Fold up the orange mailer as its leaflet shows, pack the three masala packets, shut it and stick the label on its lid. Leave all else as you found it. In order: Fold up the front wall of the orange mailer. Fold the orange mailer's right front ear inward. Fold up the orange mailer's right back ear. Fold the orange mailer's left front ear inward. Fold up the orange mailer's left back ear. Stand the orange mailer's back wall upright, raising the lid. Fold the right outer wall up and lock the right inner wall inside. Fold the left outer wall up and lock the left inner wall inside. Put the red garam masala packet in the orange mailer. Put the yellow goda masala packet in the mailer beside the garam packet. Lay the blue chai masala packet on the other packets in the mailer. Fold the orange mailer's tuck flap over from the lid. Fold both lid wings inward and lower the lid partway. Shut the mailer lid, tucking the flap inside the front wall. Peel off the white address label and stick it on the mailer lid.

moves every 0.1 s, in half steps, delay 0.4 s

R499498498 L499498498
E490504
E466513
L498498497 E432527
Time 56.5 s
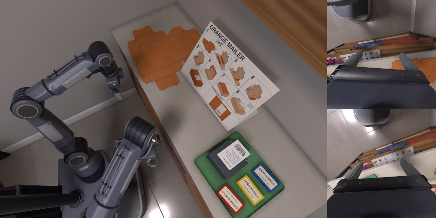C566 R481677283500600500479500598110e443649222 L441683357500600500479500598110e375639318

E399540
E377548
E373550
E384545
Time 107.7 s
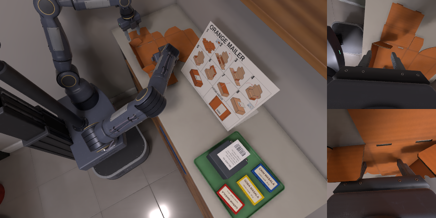C566 R487714428474577559409500460091e483648320 L452692448500600498575501566060e378623426

L506502539497444501504
L506502539497444501500
L506502539497444501500
L508506540499444502500
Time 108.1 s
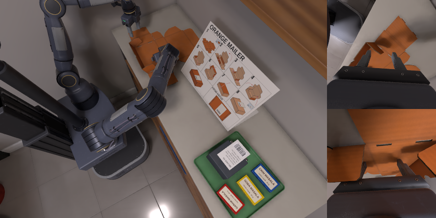C566 R487714428474577559409500460091e483648320 L453692456500600497540503591061e381625428

L507510542499444502504
L505518545497444501500
L502530546498446499500
L498550541500462500500
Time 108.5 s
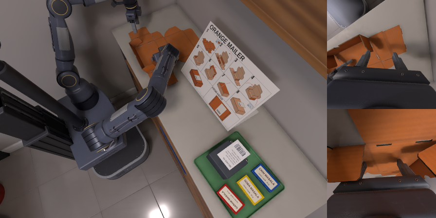C566 R487714428474577559409500460091e483648320 L455693464501600495500505600065e386627430

L492566535500478500500
L492568528500490500500
L493554519
L496530510
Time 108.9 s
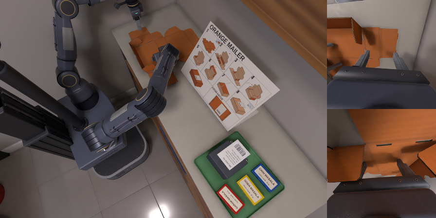C566 R487714428474577559409500460091e483648320 L455700474502600495464506593069e390631433

hold
hold
hold
hold
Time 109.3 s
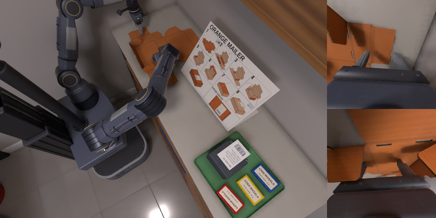C566 R487714428474577559409500460091e483648320 L454711478502600494459506591069e391634436

hold
L498498499
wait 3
R497538501 L499516502
R497540501 L499528502
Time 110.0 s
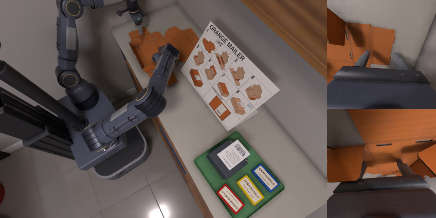C566 R487714428474577559409500460091e483648320 L454711478502600495460506591069e391633436

R497542501 L499528502
L499518497
L503508495
L504504490498500499500
